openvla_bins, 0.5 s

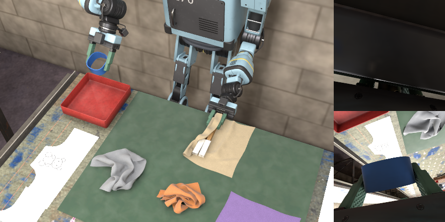R -251 -172 1498, -30 92 23, 85 37 -38, 73. L 188 53 1653, -44 69 -58, 90 31 -31, 34. Base. Camera 2158, -3 -66 -75

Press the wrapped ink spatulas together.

128 128 128 128 128 128 159 138 132 125 128 127 127 72 128 128 128
